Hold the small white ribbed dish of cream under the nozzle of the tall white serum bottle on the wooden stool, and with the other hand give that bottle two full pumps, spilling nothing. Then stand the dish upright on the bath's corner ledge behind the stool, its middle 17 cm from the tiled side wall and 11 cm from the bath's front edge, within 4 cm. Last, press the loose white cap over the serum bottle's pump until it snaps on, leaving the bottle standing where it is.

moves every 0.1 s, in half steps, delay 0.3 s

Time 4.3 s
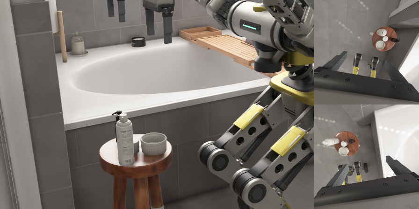C522 R465580664500600500462500592110e514544713 L502578573500600500461500592110e566535542

hold
R500506500 L500506500
R500520500e500518500 L500520500e500518500
R500536500e500536500 L500536500e500536500
R500546500e500544500 L500546500e499544498
R500548500e499544503 L500548500e498544496
R500544500e498542501 L500544500e499542498
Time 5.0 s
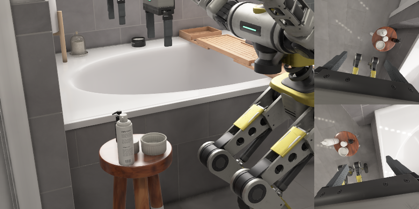C522 R465584664500600500462500592110e514545713 L502582573500600500461500592110e566537542

R500534500e501538497 L500534500e501538502
R500520500e502530495 L500520500e502530506
hold
R500500500
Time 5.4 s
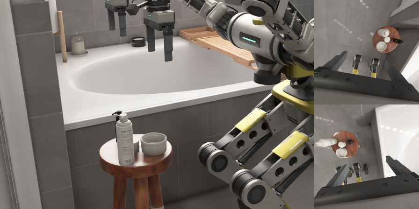C522 R464594664500600500462500592110e514555713 L502592573500600500461500592110e566547541

L500500500
hold
hold
L502520510499504507500
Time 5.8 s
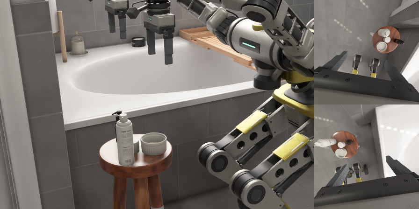C522 R465595664500600500462500592110e514559713 L502593573500600500461500592110e566550542

L505540522499508513500
L509558533498514520500
L511572543498516527500
L511578547499518529500e516502481
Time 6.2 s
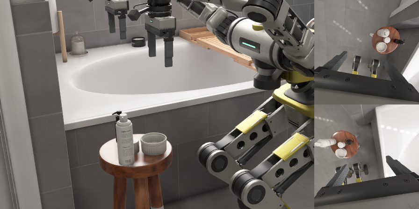C522 R464595664500600500462500592110e514559713 L502596574497600499463499593110e566551541

L511580547499518529500
L511580547497518529500
L511580547497518529500
L513578547496518528500
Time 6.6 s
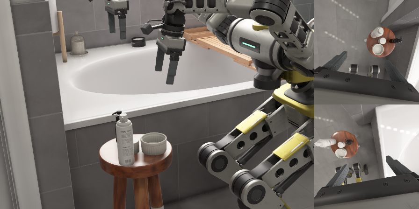C522 R464595664500600500462500592110e514559713 L504612584477597499476495597110e570552536

L513578547498518527500e478498526
L511578547499520529500e467504535
L510578546497520529500e453522534
L504578542497518529500
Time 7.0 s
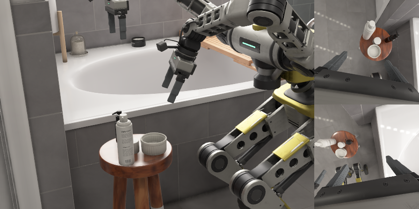C522 R464595664500600500462500592110e514559713 L507630594456590501490494599110e568552537

L495580535499518529500
L480582525499518529500
L473580518499518529500e448600504
L475566512499514524500e464582502
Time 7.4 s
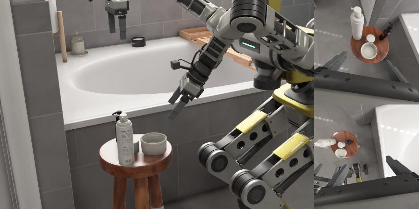C522 R464595664500600500462500592110e514559713 L508647603439579507506496600110e558557544

L481546506499510518500e479560502
L487524501
L496506500500502504500
hold
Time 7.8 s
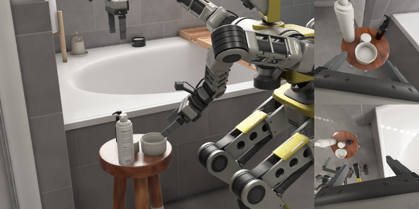C522 R464595664500600500462500592110e514559713 L504664607427567514518499598110e547577546

hold
R504504488499498503495 L486520502e497532493
R507508475498498505485 L469542504e493560492
R509512459495496509500 L463550504e494572491
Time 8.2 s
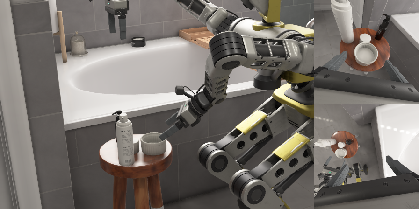C522 R464595664500600500462500592110e514559713 L503665607425564515520500598110e546582545

R512514450494496511488 L462544507e496560495
R513518443492496512500 L465536505e495542504
R516518437492494512489e498500496 L470528506500500500492e496534506
R516520437492494512500e495496489 L483516505e498522501
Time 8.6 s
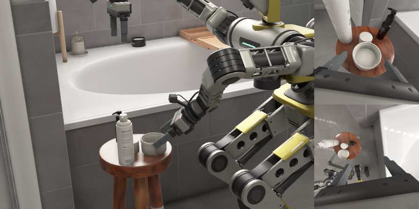C522 R466597657495600497459501591084e514559713 L496674608425564515519500598110e545592544

R515520436493494514488e496494484 L496504502500500500474e500508500
R516518437491494515500e495494483 L500498500
R517518435490494513488e494494481
R517518435492494512500
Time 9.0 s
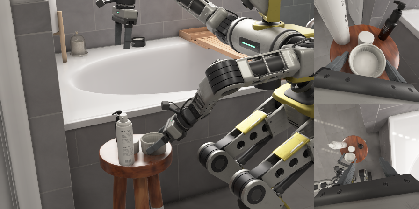C522 R469601643485599491456501590061e513558710 L491679609425564515520500598090e544600545

R515518436493494514489 L501494497
R516518437491494515500 L503476490
R517518437491494515488 L502456480500502500500
R517518437493494514500 L500458457500512500500
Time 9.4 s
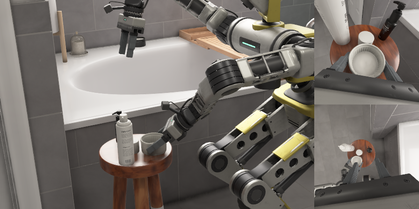C522 R473606629476596485451502587037e512556706 L491679609425564515519500598089e544600545

R516518437492494512488e499488460 L498472438500524500500
R515518436490494513500 L496486426500532500500e565484415
R513518436491494515487 L492494423500534500500e569498420
R509526438491494515500 L493500419500534500500e563494438
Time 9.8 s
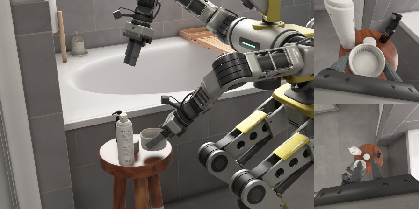C522 R477610615467592478447502585014e510555699 L491671602426564520526500597089e548593538

R503534443491494515500 L494500421500534500500e553486455
R494540448494494511500 L491498424500534500500
R486546456495496509500 L487498430500532500500
R477550466495498509500 L475502443500526500500
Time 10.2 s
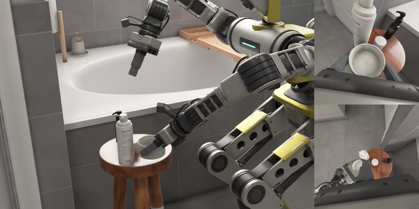C522 R479615601458586470443502582000e510553689 L490670585434565538550500587089e562591522

R472552473497498508500 L460504460500518500500
R472550479496496506500 L445506481500510500500
R475544482496498506500 L436506496
R481534486497498503500 L439504503
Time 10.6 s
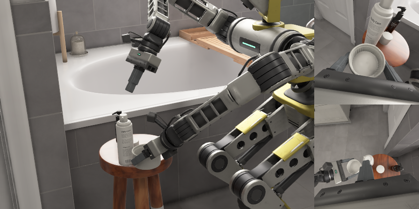C522 R475625592453582466441500581000e507556680 L485671571444564552568500574089e567589518

R487524490499498503500 L452504504
R494510496 L473502502
R499502498 L492500501
hold
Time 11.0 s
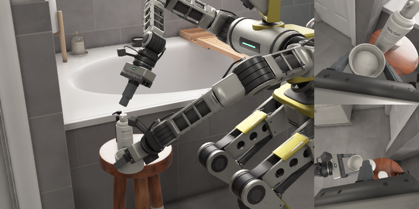C522 R470634588451579463440500580000e503562675 L472672569445565553570500572089e559593524

L500498500
R500502500
R498508501 L497498503
R498516501 L495498509
R498520501 L494498511
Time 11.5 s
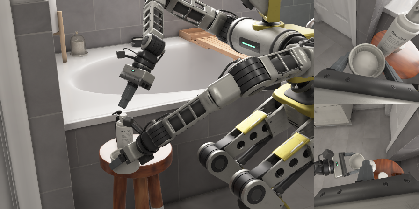C522 R470635588451579463440500580000e503562674 L470672570445564553570500572089e556594527

R500522500 L495498509
R503526501 L498500505
R503528501 L499500503
R503532501
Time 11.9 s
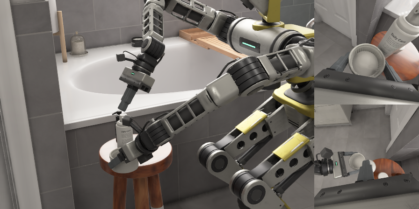C522 R469638588451579463440500580000e502564673 L469672571445564553569500572089e556594528

R503540503
R506546504e485536500
R506552504e483542500
R507556506e488532496
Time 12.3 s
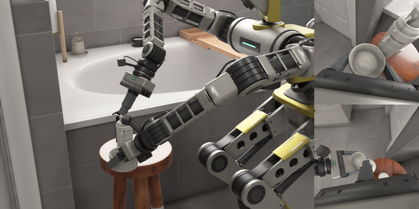C522 R469642588450578463440500580000e501566672 L469672572445564553570500572089e555594528

hold
hold
hold
hold
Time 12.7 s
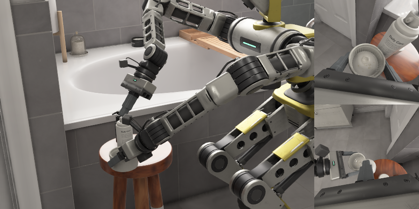C522 R470642588448576461440500580000e499569674 L469672572445564553570500572089e555594528

L497502497
L497504497
hold
hold
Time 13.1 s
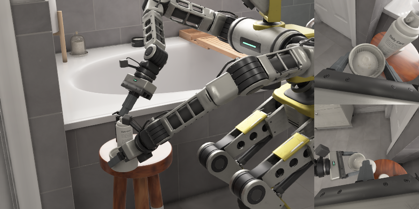C522 R470642588448576461440500580000e499569674 L469672572445564553570500572089e555594528

hold
R504538505
R503520503
R501498502
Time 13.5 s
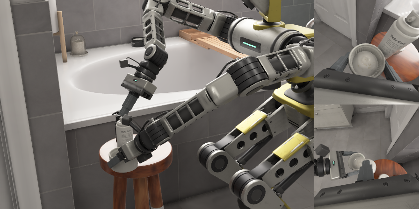C522 R470642588448576461440500580000e499569674 L469672572445564553569500572089e555594528

R500480500
R500486500
hold
R500510500
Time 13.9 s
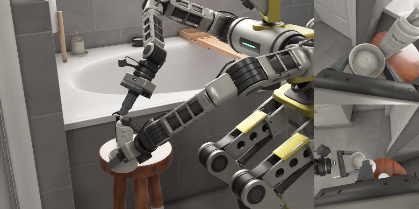C522 R470641588450578462440500580000e500568674 L468672572445564553570500572089e555594528

R500528500
R501534502
R504540505
R504546505
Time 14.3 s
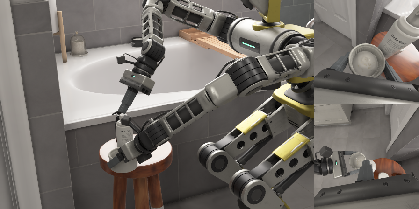C522 R470640588451579463440500580000e500568674 L468672572445564553570500572089e555594528

R506552504
R506556504
hold
hold
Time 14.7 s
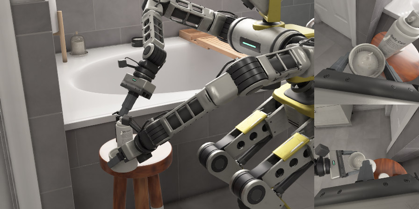C522 R470642588449577462440500580000e499569674 L469672572445564553570500572089e555594528

hold
hold
hold
hold
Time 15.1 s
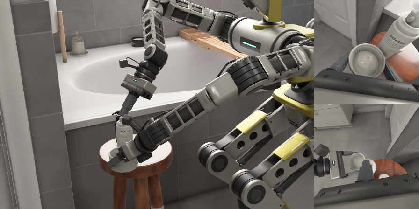C522 R470642588448576461440500580000e499570674 L469672572445564553569500572089e555594528

hold
hold
hold
hold
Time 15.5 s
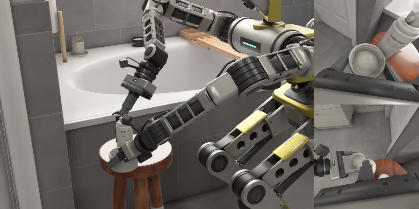C522 R470642588448576461440499580000e499570674 L469672572445564553570500572089e555594528

hold
R504536505
R503516503e503494492
R500494500
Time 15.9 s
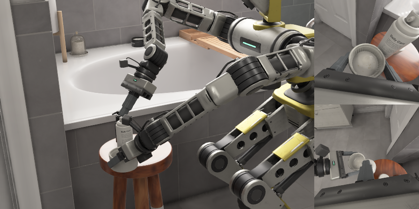C522 R470642588448576461440499580000e499570674 L469672572445564553570500572089e555594528

R500478500 L504500500
R501482502 L527498498
R503480503 L552496496
R507482506 L577494503
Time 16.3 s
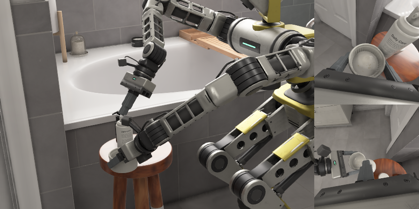C522 R470641588450578462440500580000e500568674 L468672572445564553570500572089e555594528

R509482507 L587498516500496500500
R509480505 L563498539500484500500
R507480506 L533500560500472500500
R510484509 L516500576502464499500e475510519
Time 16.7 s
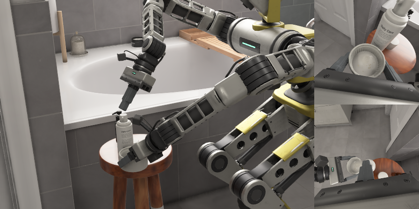C522 R470637589451579463440500580000e501565675 L479672572445564553569500572089e562591522

R513486510500500500510 L510500582502464499500e458514534
R514490514498500501509 L507500586500464500500e445522551
R516496517498500501520 L506502584500464500500e444528558
R517504521e506494515 L507502581500466500500e442532569
